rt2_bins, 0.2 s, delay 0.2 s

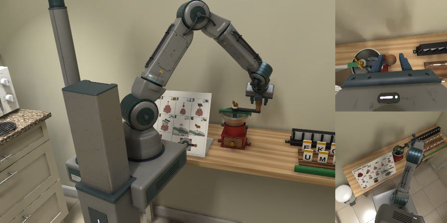R 562 -297 229, 61 15 -78, 17 -98 -5, 46. Base. Camera -681 -591 727, 78 49 -39, 51 -86 -6

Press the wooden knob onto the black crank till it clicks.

0 120 125 140 128 128 128 149 128 128 128
